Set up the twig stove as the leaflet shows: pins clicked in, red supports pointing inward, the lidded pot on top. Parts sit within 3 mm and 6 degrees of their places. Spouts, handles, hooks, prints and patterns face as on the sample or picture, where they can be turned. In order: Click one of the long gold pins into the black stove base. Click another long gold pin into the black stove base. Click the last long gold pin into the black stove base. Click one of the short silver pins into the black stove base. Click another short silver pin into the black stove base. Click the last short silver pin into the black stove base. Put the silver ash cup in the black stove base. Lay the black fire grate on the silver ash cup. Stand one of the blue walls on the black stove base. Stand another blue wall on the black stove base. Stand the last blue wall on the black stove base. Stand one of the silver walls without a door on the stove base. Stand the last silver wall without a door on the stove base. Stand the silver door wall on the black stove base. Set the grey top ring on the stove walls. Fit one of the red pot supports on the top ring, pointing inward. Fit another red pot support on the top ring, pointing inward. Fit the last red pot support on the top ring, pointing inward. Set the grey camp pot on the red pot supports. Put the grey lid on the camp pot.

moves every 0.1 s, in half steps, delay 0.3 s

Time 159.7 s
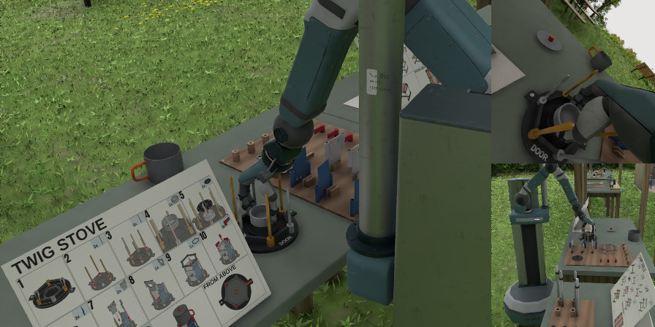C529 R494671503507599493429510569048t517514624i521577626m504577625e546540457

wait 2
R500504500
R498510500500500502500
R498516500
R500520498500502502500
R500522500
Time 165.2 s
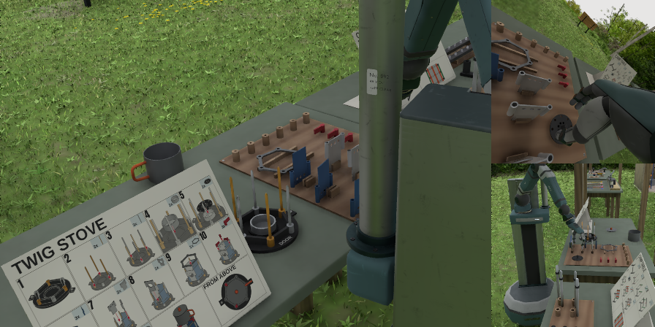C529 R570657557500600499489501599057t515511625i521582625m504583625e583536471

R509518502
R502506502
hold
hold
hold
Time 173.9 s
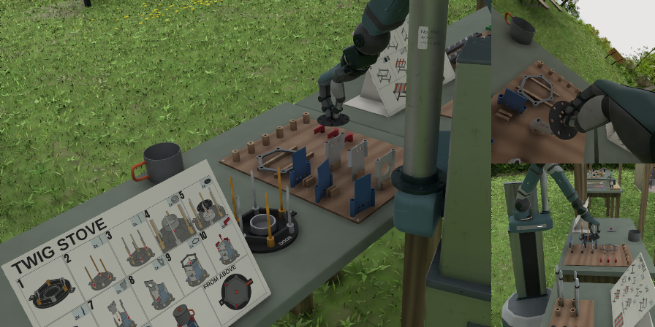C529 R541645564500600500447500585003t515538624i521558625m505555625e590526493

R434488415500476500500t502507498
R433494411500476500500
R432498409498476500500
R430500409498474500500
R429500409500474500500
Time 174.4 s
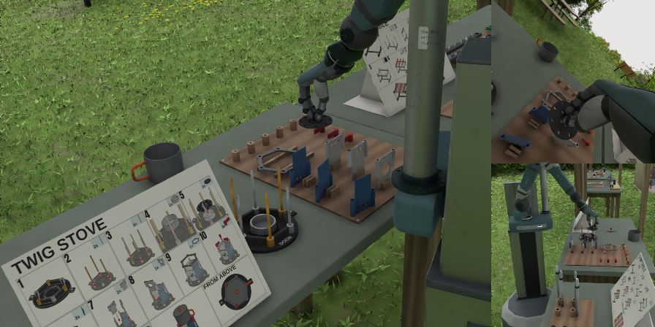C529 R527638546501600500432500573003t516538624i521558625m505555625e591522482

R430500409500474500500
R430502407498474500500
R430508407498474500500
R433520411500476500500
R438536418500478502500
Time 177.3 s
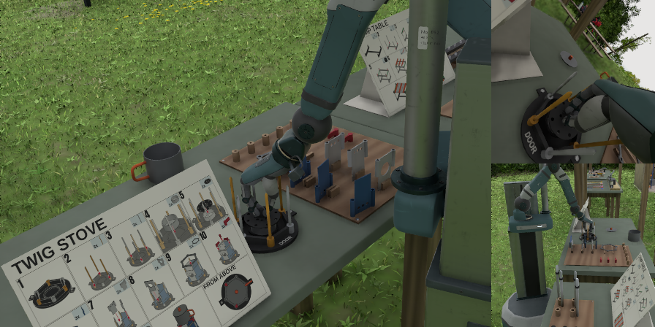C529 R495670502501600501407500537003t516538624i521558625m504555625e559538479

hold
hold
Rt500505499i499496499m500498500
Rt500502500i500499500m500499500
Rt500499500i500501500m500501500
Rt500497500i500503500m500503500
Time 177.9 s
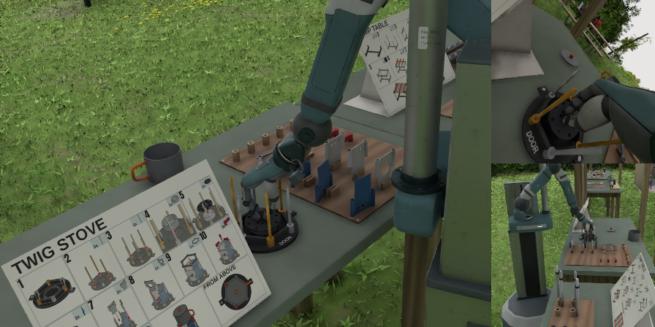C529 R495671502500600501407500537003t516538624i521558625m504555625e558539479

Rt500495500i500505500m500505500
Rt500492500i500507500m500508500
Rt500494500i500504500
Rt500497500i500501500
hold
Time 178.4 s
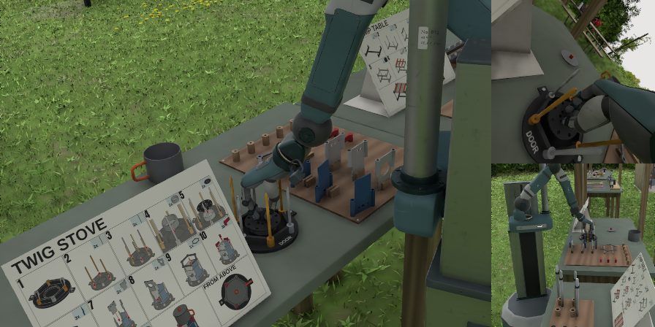C529 R495671502500600501407500537009t516535625i521561625m504558625e558539479

hold
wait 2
R502494500
R502484500
R500466500
R500448500
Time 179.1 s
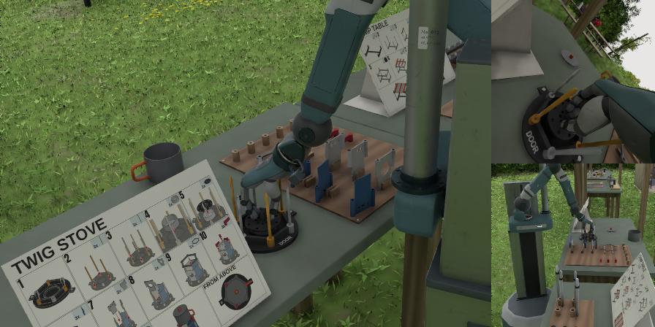C529 R495671502500600501407500537019t516530625i521564625m504564625e558539479

R502428498
R504414501
R514414512502502502500
R529424523504504501500
R552448541507506503500
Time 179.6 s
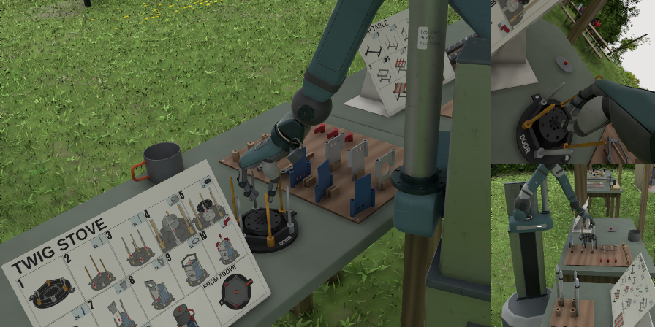C529 R495658502500600501407500537019t516530625i521564625m504564625e565532476

R571470556511510504500
R581486564513512502500
R584494568513512502500
R581498566513512502500
R579500563512512500500
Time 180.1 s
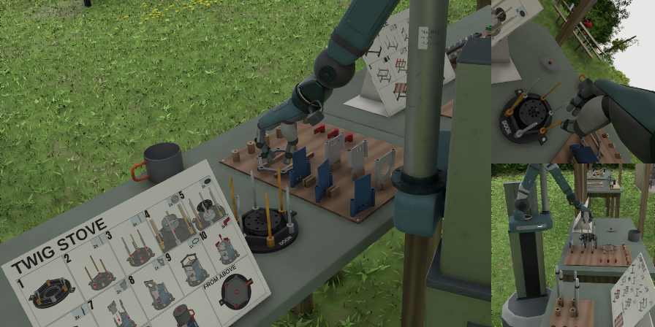C529 R508643512497600508410494543019t516530625i521564625m504564625e582522473

R567500555510512500500
R551500544508510501500
R534500528506506499500
R519500515
hold
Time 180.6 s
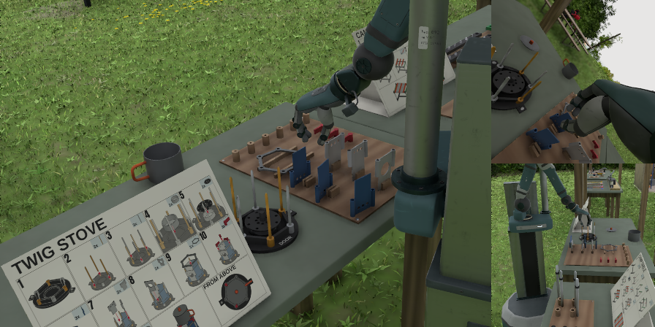C529 R527642528497598518415488552019t516530625i521564625m504564625e591519475

hold
hold
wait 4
R500506500t500504499i500499500
R500516502t500508498i500497499m500498499
R500534502t500503499i500499500m500499500
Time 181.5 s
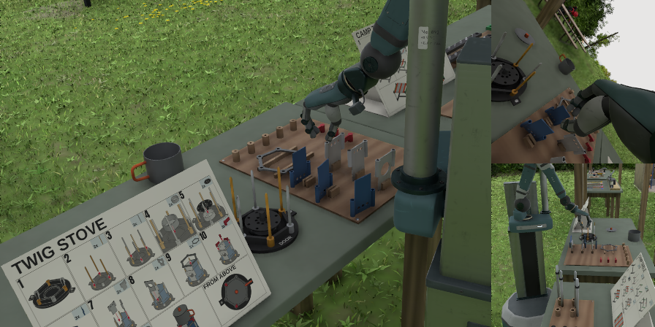C529 R530642531498598520416488553019t516530625i521564625m504564625e592519475

R500550502t500505499i500498500m500499500
R500564500t500505499i500497500m500499500
R500568500i500497499
R502558500t499496501i500501500m500501500
R502542502i500502501m500499501
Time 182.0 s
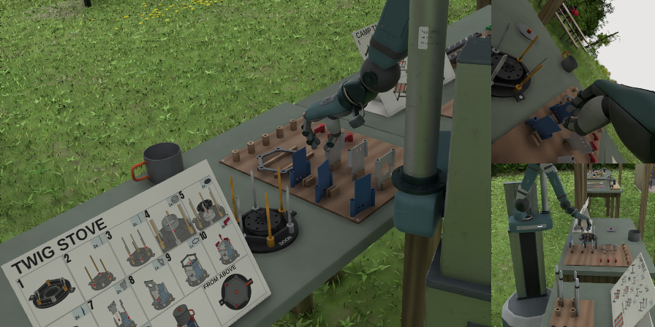C529 R530651531499598520416488553012t516536623i521562625m504563625e587522480

R500524500
R500512500
R502504500500500500500
hold
hold
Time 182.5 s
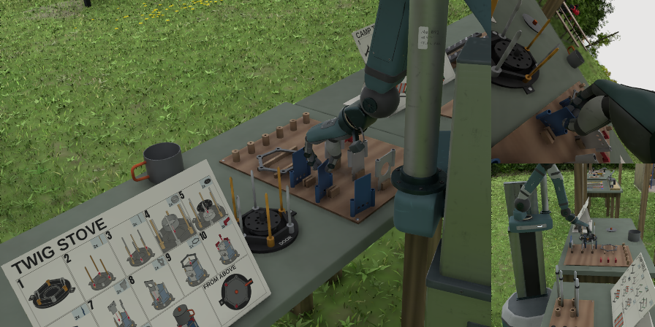C529 R530663531498598520416488553014t515533624i521562626m504562626e577530490

hold
hold
R500500500
Rt500504501i500494500m500494500
hold
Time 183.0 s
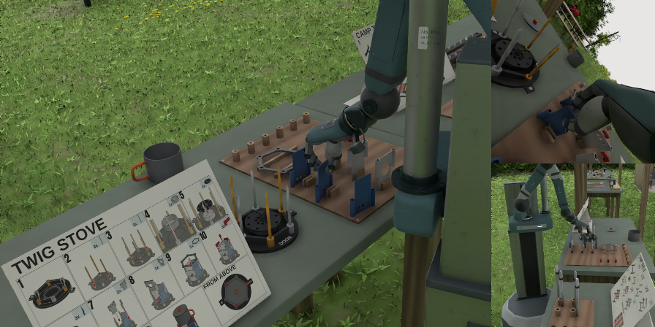C529 R530663531499598520416488553014t515533624i521562626m504562626e577530490

Rt500505500i500493499m500494499
Rt500507499i500493499m500494499
Rt500507500i500494500m500494500
Rt500505500
R500496500t501503498i499498498m500500499
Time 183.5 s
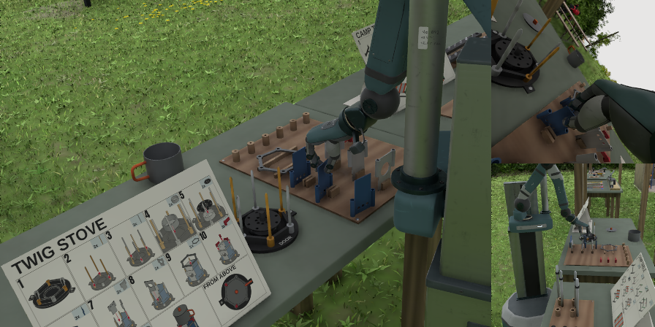C529 R530663531499598520416488553003t515537625i521555625m504555625e577530490

R500492500t501507496i499496497m500500498
R500476500t502511495i499495496m500499497
R500456500
R501436508500502500500t501509497i500494498m500496498
R504422524500506500500m500496499
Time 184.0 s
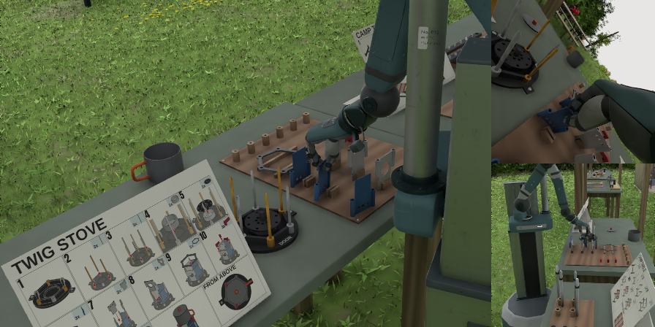C529 R530662531499598520416488553000t515540624i521553625m504554625e577530489

R509422547500510500500
R513430571500514500500
R516446589500518500500
R518460600500518500500
R521468604500518500500
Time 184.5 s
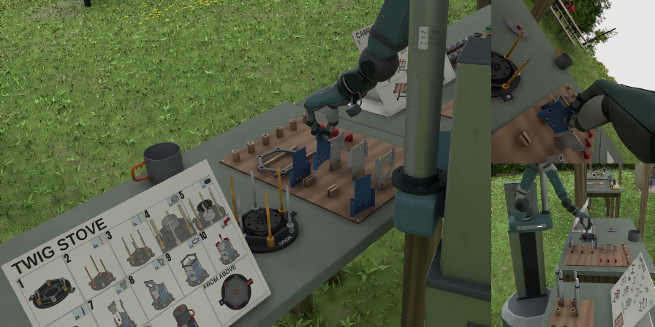C529 R531643538499598520419488558000t515540624i521553625m504553625e590521480

R521472604502516500500
R523474606502516500500
R523474606500516500500
R523474604500514500500
R521474604502512500500
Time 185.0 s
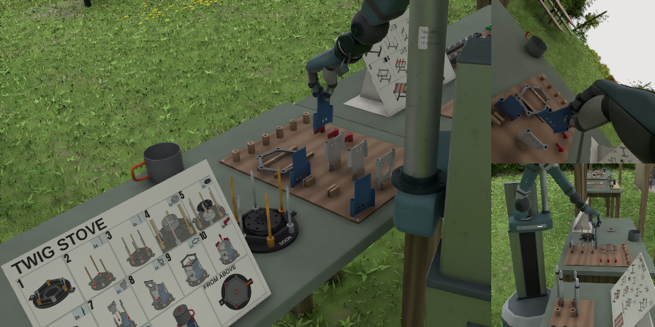C529 R536633565503598520430488570000t515540624i521553625m504553625e593522485

R520476596502512500500
R519480582502510500500
R515486560502508500500
R508490535
R505494515
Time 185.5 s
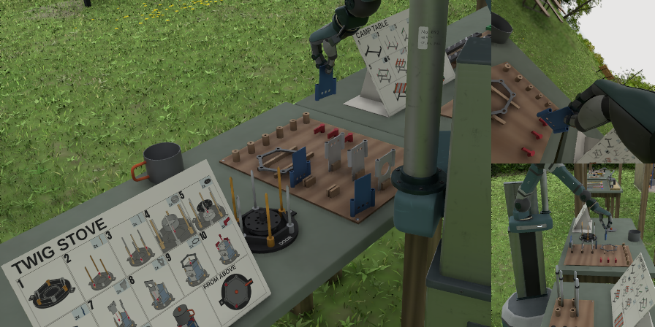C529 R541627592506598519439489578000t515540624i521553625m504553625e592527496

R503498506
hold
hold
hold
B498500498
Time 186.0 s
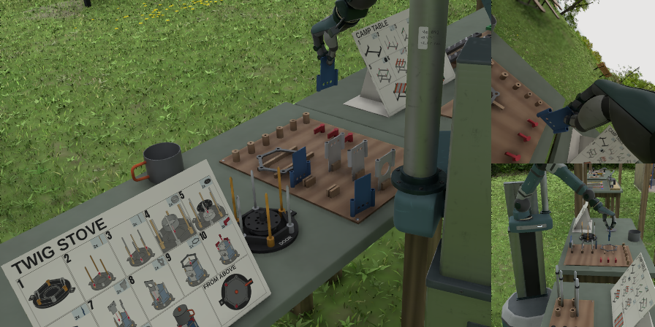C529 R543625599506598519441488580000t515540624i521553625m504553625e592530500

B490500493
B479500485
B468501477
B459501469
R502498500 B451502464
B444502459
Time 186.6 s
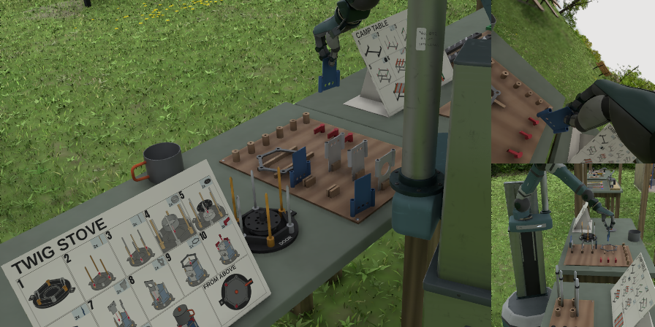C529 R544625596507598519443488582000t515540624i521553625m504553625e590530494

B439502456
B436503453
B434503451
B434503452
R500500498 B436503454
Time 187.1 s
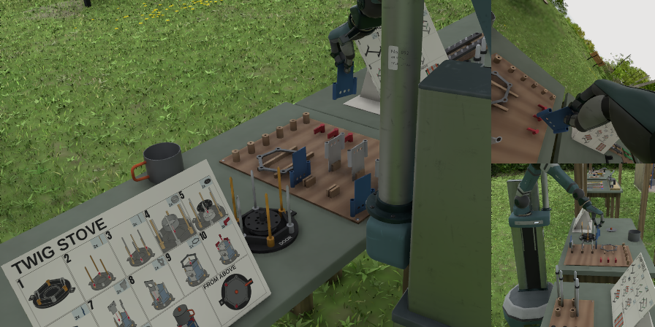C529 R552625580509598518455488588000t515540624i521553625m504553625e584530475

B440503456
B446502461
B453502467
B461501472
R500500502 B471501479
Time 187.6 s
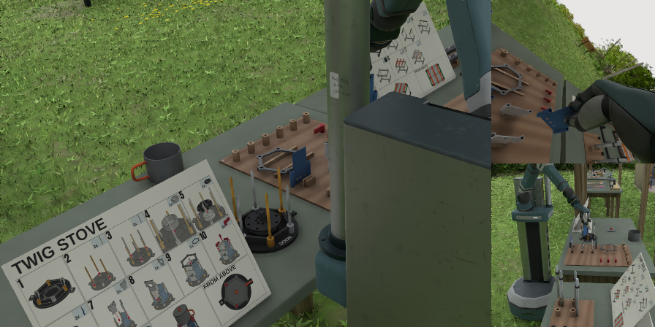C529 R559625558513598516472488595000t515540624i521553625m504553625e572530449

B482501487
R500502502 B492501494
Rt500508498m501496498
hold
hold
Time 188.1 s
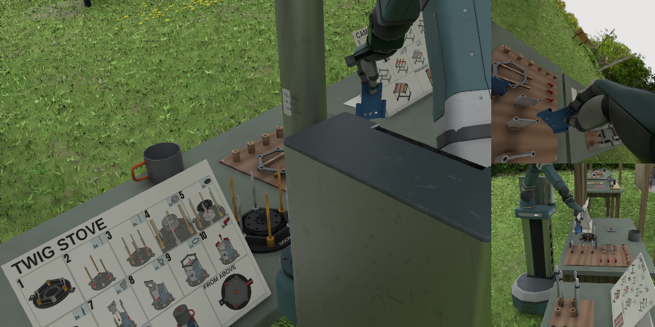C529 R560625546514598515481488597000t515540624i521553625m504553625e562530436

hold
R493500497500498500500 B500500500
R484500493
R467500484500494500500
R447500475500490498500
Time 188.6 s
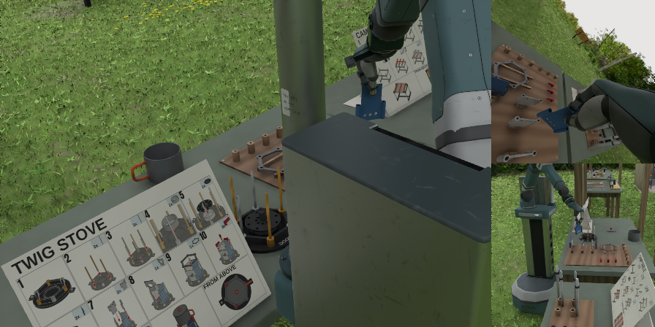C529 R560625546514598515481488597000t515540624i521553625m505553625e562530435

R429500466498486498500
R416500463498482498500
R409500460500480498500
R407500458500480500500
R407500456498482500500
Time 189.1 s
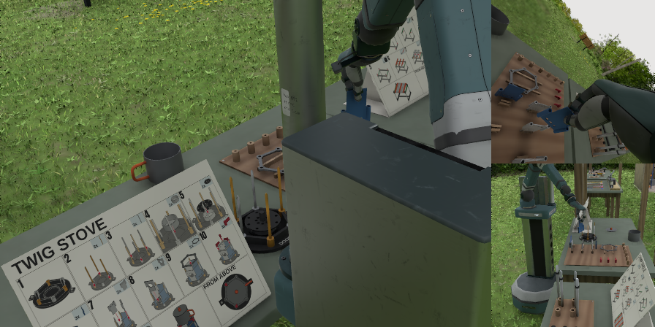C529 R549625541513598515473489596000t515540624i521553625m505553625e559528432

R405502456498480500500
R405500458498480498500
R407500458498480498500
R405500456500480500500
R405502456500478500500
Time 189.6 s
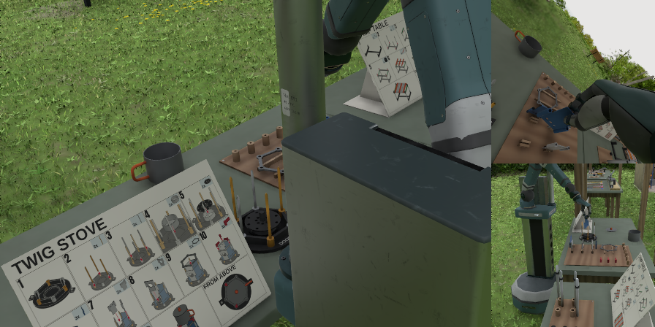C529 R524625529512598517456490589000t515540624i521553625m505553625e552525427

R407502458498478498500t501509497
R409500460498480498500
R422500463500484500500
R438500471500486500500
R460500479
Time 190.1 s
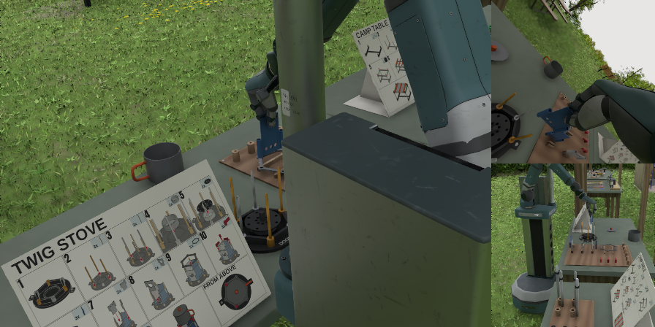C529 R500626518510598518439492579000t515540624i521553625m505553625e545525423

R477500488498496500500
R489500494
hold
hold
hold
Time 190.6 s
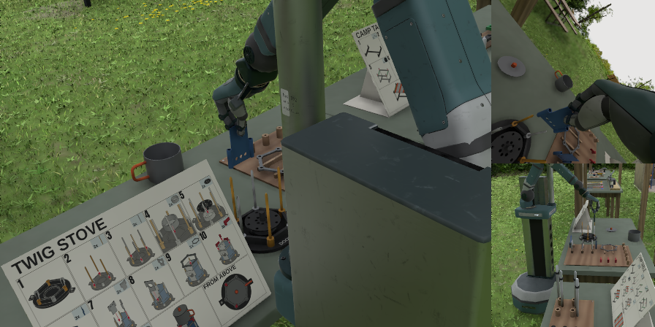C529 R486626512509598518431493572000t515540624i521553625m505553625e541525422

R500502500
R500506500
R502508500
R502508500
R500506500
R500506500
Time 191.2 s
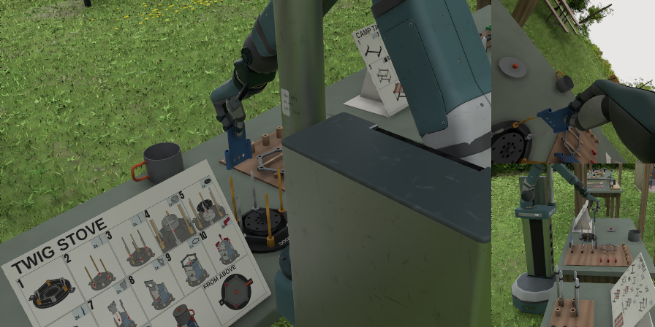C529 R485626512508598518431493572000t515540624i521553625m505553625e541525422

hold
hold
hold
hold
R500502500
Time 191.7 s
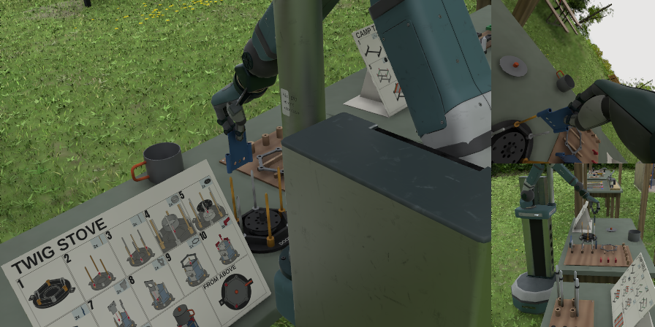C529 R485628512508598518431493572000t515540624i521553625m505553625e540526423

R500506500498500498500
R500510502496500499500
R500518502
R500524500
R500522498500500500500t502508497
R500520498
R500514500
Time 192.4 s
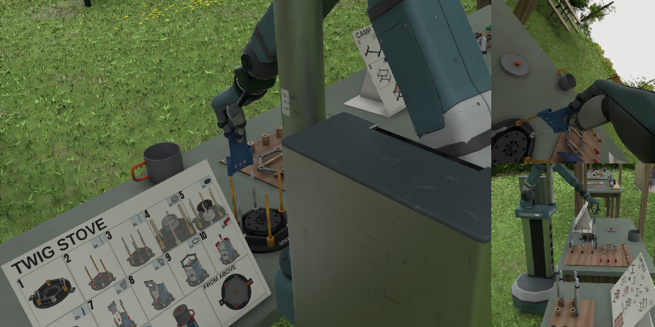C529 R485632512509598516431495572000t515540624i521553625m505553625e539527425

R500508500
R500504500
hold
hold
hold
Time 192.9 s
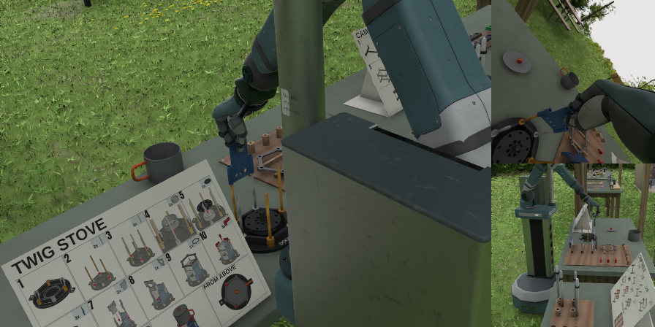C529 R485635512509598516431495572000t515540624i521553625m505553625e538529427

R500502500
R500510500500498498500
R500522498499496496500
R498536498
R498548498502498498500
R500556500
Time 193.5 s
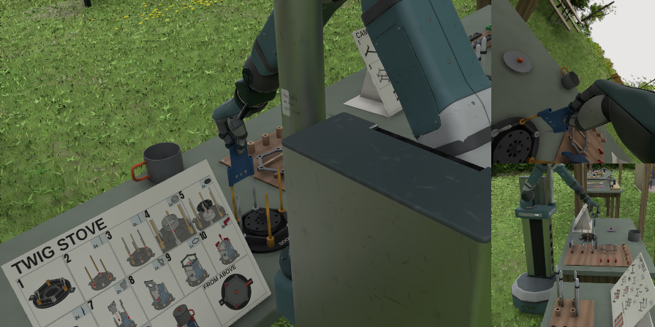C529 R485637512510598516431495572000t515540624i521553625m505553625e537529427

R502558500500500500500
R500556500
R500546498
R500534498
R500520500
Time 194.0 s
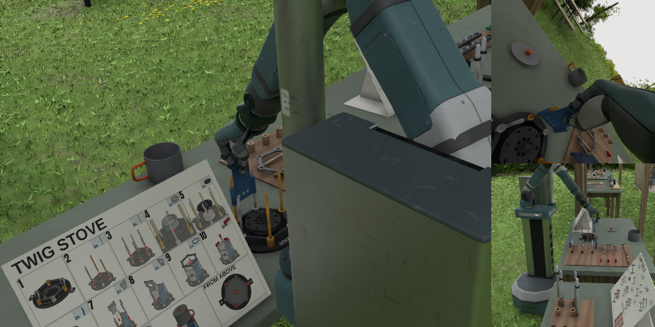C529 R485650512511598517429496570000t515540624i521553625m505553625e534535434

R500510500
hold
hold
hold
Rt500504499i499497499m500498499
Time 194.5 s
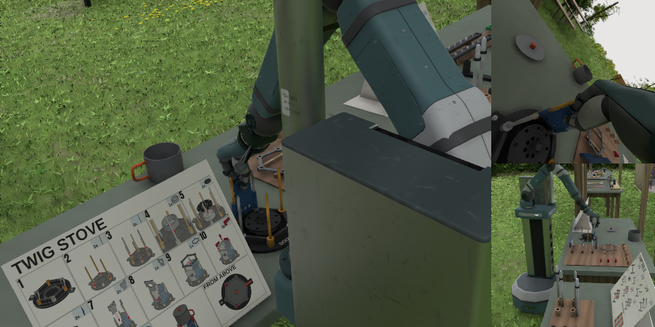C529 R485658512511598517429496570000t515540624i521553625m505553625e531539438

Rt499500500i500499500m500499500
Rt500498500i500502500m500502500
Rt500496500i500504500m500505500
Rt500494500i500508500m500508500
Rt500494500
Rt500496500
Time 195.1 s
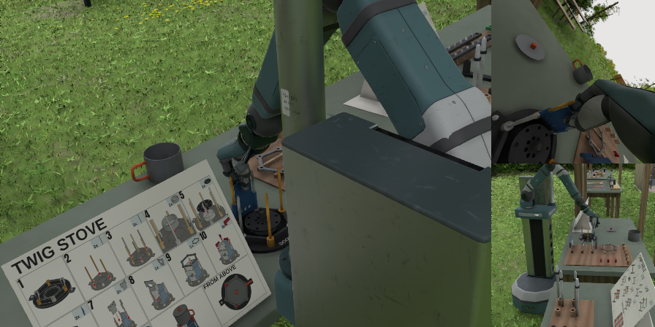C529 R485658512511598517429496570001t515538624i521554625m505554625e531539438

Rm499501500
R500496500
R500490500
R500478500
R502464500
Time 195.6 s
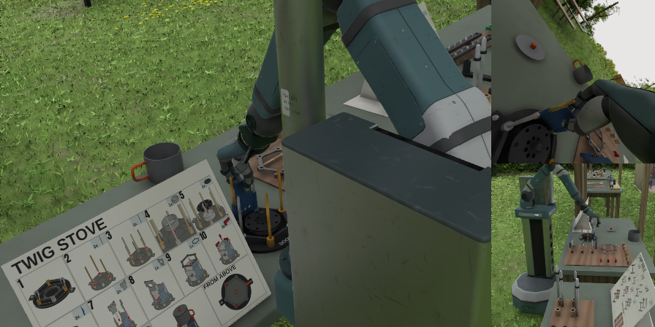C529 R485658512511598517429496570014t515532624i521561625m505561625e531539438

R502448500
R502434498
R511438484506494499500
R528458462513488496500
R541480444519484492500
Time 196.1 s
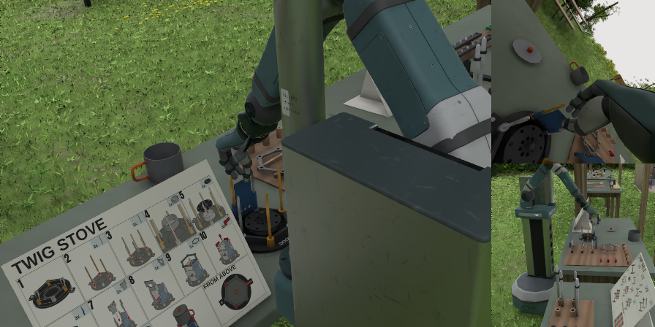C529 R485651512511598517429496570014t515532624i521561625m504561625e533535434

R547498436523482492500
R546508439523482492500
R539512448519486492500
R528510464513490494500
R516506479507494495500
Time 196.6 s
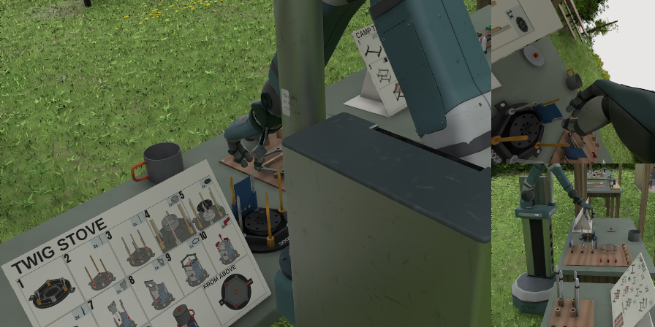C529 R493641501512594531421490561014t515532624i521561625m504561625e541525422

R508502490
hold
R500500500500500500500
hold
hold
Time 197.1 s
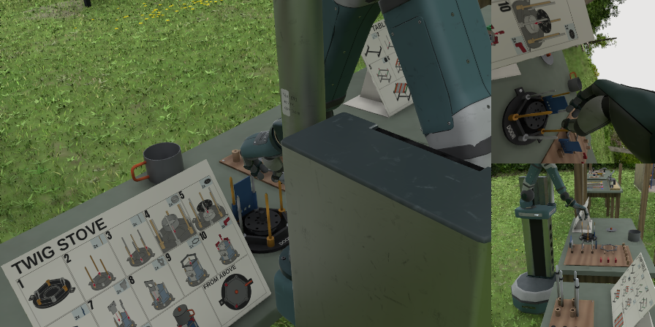C529 R500643493514589543416488552014t515532624i521561625m504561625e543523418

B502500495
B509500482
R502500502 B518499464
B526499449
R505500503 B530498441
B530498440
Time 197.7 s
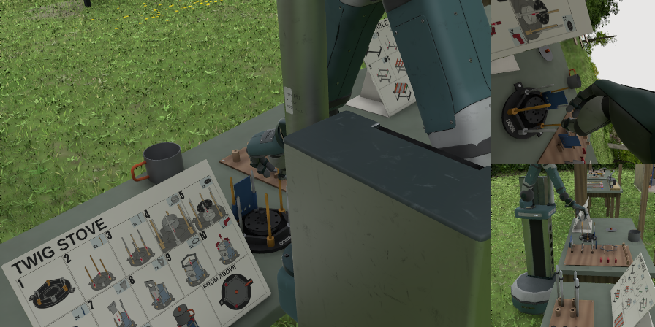C529 R505643496515589542418488555014t515532624i521561625m504561625e545523419

B527499448
B520499462
B511500477
hold
R495500497
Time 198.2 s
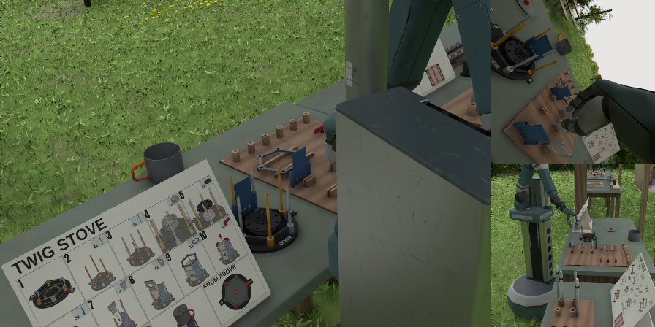C529 R544643511523589538431488571014t515532624i521561625m504561625e567523427

hold
hold
hold
R500498500
hold
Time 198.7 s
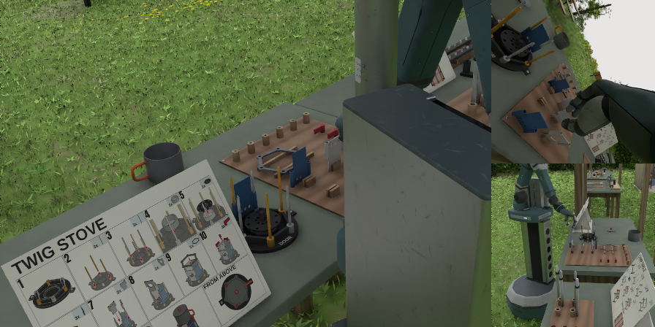C529 R548643512524589538433488573014t515532624i521561625m504561625e571523428

hold
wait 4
R500506500
R500516500
R500534500
R500552500
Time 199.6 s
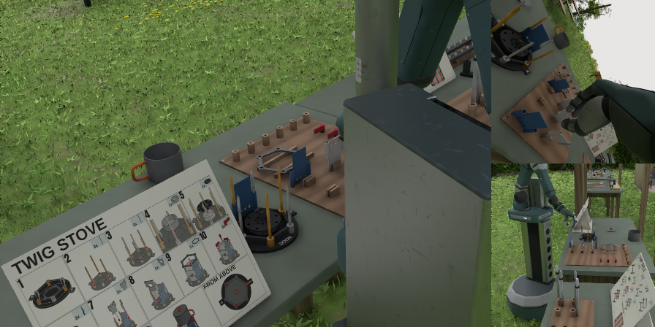C529 R549643512524589538433488573014t515532624i521561625m504561625e571523428

R500564502
R500568502
R502558500
R502542498
R500526498
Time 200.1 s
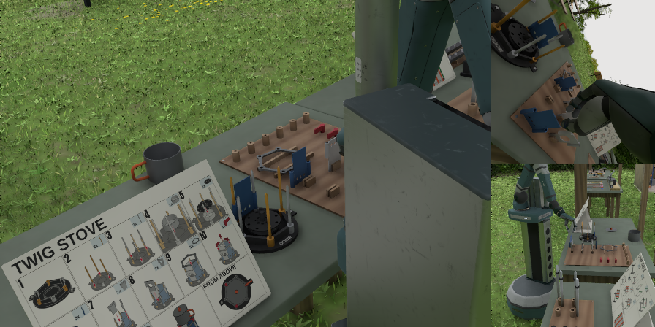C529 R549654512524589538433488573014t515532624i521561625m504561625e568529438

R500514498
hold
R500500500
hold
hold
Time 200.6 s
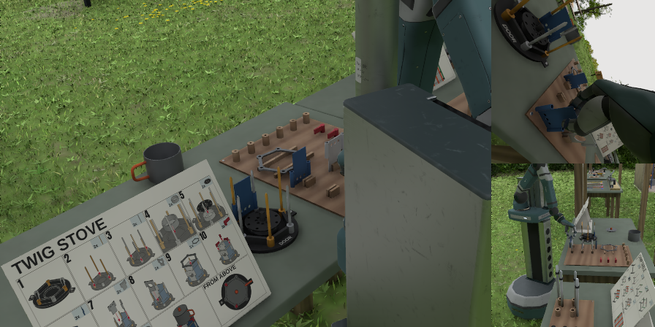C529 R549664512525589538433488573014t515532624i521561625m504561625e566535446

Rt500505500i500495500m500495500
hold
Rt500505500i500495500m500495500
Rt500505500i500494500m500495500
Rt500504500i500495500m500495500
Rt500504500i500495500m500495500
